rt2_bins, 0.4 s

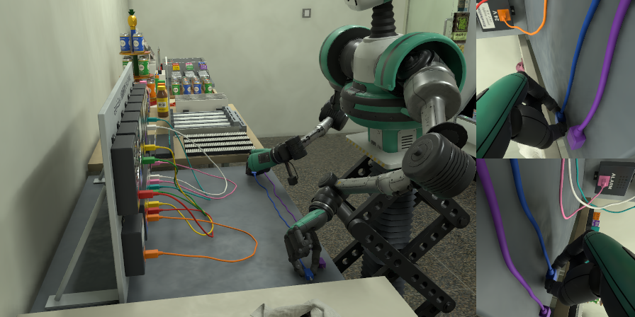R 328 -298 772, -1 -78 -62, 100 -2 1, 1, tips 15 37 124, 16 62 126, 7 44 67, -9 40 59, -21 40 53. L 336 327 772, 2 79 -62, -100 3 0, 2, tips 15 -34 124, 16 -59 126, 7 -44 65, -10 -41 58, -22 -41 52. Base. Camera 626 1168 1336, -15 -93 -32, -99 16 -1

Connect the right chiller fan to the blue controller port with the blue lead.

0 141 133 148 128 128 133 254 127 127 129 127 130 129 128 129 125 127 129 126 127 129 127 138 126 145 129 129 124 255 128 131 129 127 126 129 128 127 128 127 127 127 128 128 128 128 128 128
